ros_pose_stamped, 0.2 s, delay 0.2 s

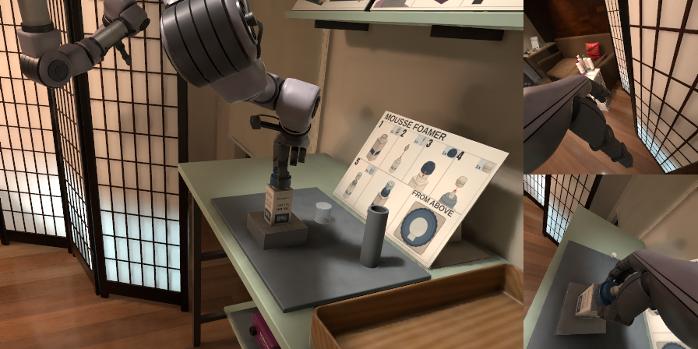R 251 -334 162, -1 0 -100, 85 53 -1, 40, tips 15 19 124, 23 73 125, 5 74 125, -12 42 56, -28 40 51. L 410 415 344, 34 7 -94, 21 -98 0, 96, tips 15 12 123, 26 -105 124, 5 -106 125, -16 -106 122, -40 -102 103. Base. Camera -509 -739 495, 80 48 -36, 53 -84 6
right_pose: {position: {x: 0.2514, y: -0.3340, z: 0.1624}, orientation: {x: -0.485, y: -0.875, z: 0.001, w: 0.006}}
right_gripper: {position: 0.0396}
right_thumb: {thumb_x: 0.0148, thumb_y: 0.0189, thumb_z: 0.1241}
right_index: {index_x: 0.0229, index_y: 0.0733, index_z: 0.1250}
right_middle: {middle_x: 0.0050, middle_y: 0.0738, middle_z: 0.1250}
right_ring: {ring_x: -0.0117, ring_y: 0.0419, ring_z: 0.0560}
right_little: {little_x: -0.0276, little_y: 0.0395, little_z: 0.0508}
left_pose: {position: {x: 0.4097, y: 0.4153, z: 0.3438}, orientation: {x: -0.979, y: -0.103, z: -0.177, w: 0.018}}
left_gripper: {position: 0.0960}
left_thumb: {thumb_x: 0.0150, thumb_y: 0.0120, thumb_z: 0.1231}
left_index: {index_x: 0.0259, index_y: -0.1054, index_z: 0.1244}
left_middle: {middle_x: 0.0050, middle_y: -0.1062, middle_z: 0.1253}
left_ring: {ring_x: -0.0161, ring_y: -0.1063, ring_z: 0.1217}
left_little: {little_x: -0.0397, little_y: -0.1020, little_z: 0.1032}
base: {forward: 0.0000, left: 0.0000, turn_left: 0.000}

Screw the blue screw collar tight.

right_pose: {position: {x: 0.2517, y: -0.3334, z: 0.1624}, orientation: {x: -0.786, y: -0.618, z: 0.001, w: 0.001}}
right_gripper: {position: 0.0247}
right_thumb: {thumb_x: 0.0196, thumb_y: 0.0540, thumb_z: 0.1130}
right_index: {index_x: 0.0219, index_y: 0.0558, index_z: 0.1209}
right_middle: {middle_x: 0.0050, middle_y: 0.0562, middle_z: 0.1190}
right_ring: {ring_x: -0.0114, ring_y: 0.0411, ring_z: 0.0565}
right_little: {little_x: -0.0274, little_y: 0.0396, little_z: 0.0507}
left_pose: {position: {x: 0.4099, y: 0.4157, z: 0.3440}, orientation: {x: -0.979, y: -0.103, z: -0.177, w: 0.018}}
base: {forward: -0.0001, left: -0.0001, turn_left: 0.000}
